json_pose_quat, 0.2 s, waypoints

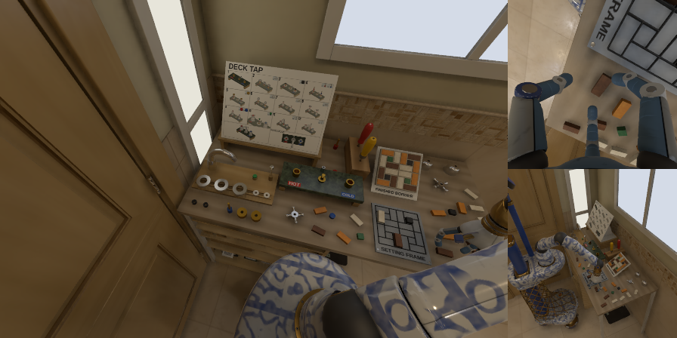R 363 -404 49, -18 2 -98, 98 -7 -18, 67, tips 0 -42 146, 36 21 147, -36 21 147. Base. Camera 12 170 751, 58 15 -80, 25 -97 0
{"arm": {"position": [0.363, -0.404, 0.049], "rotation": [0.069, -0.729, -0.679, 0.061], "gripper": 0.067, "thumb": [0.000, -0.042, 0.146], "index": [0.036, 0.021, 0.147], "middle": [-0.036, 0.021, 0.147]}, "base": [0.000, 0.000, 0.000]}

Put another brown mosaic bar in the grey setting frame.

{"arm": {"position": [0.366, -0.402, 0.049], "rotation": [0.067, -0.757, -0.647, 0.060], "thumb": [0.000, -0.041, 0.146], "middle": [-0.036, 0.021, 0.146]}, "base": [0.000, 0.000, 0.001]}
